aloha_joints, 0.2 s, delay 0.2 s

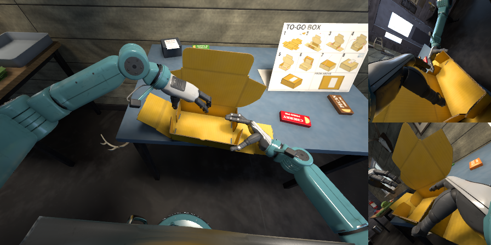R joints 6 35 -16 97 127 -37 -17, 452 -144 870, -2 99 -15, 99 4 12, 96, tips 15 -19 119, 21 102 125, 12 115 121. L joints 71 32 -63 105 83 -60 -39, 478 8 962, 26 -18 -95, 14 98 -15, 92, tips 15 7 125, 21 -101 125, 4 -100 126. Torso joints 280. Base. Head 4 54. Camera 150 5 1326, 59 4 -81, 7 -100 0
[1.238, 0.552, -1.096, 1.835, 1.451, -1.048, -0.684, 0.96, 0.015, 0.007, 0.125, 0.021, -0.101, 0.125, 0.004, -0.100, 0.126, 0.098, 0.611, -0.277, 1.686, 2.208, -0.654, -0.300, 1.00, 0.015, -0.019, 0.119, 0.021, 0.102, 0.125, 0.012, 0.115, 0.121, 0.280, 0.000, 0.000, 0.000, 0.070, 0.942]

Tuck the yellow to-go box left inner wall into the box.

[1.198, 0.409, -1.241, 1.762, 1.212, -1.047, -0.516, 0.96, 0.015, 0.007, 0.125, 0.021, -0.101, 0.126, 0.004, -0.100, 0.126, 0.106, 0.614, -0.293, 1.666, 2.212, -0.655, -0.270, 1.00, 0.015, -0.018, 0.119, 0.021, 0.103, 0.126, 0.004, 0.114, 0.121, 0.280, 0.000, 0.000, 0.000, 0.072, 0.942]
